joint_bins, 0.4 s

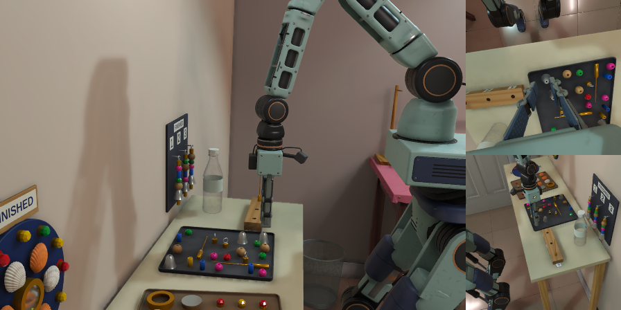R joints -2 42 8 124 -20 15 19, 408 57 72, 0 0 -100, -13 99 0, 31. Torso joints 389. Base. Camera 341 1151 499, 14 -96 -24, -99 -15 4

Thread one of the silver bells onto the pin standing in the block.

133 130 137 127 105 129 95 57 128 128 128 128
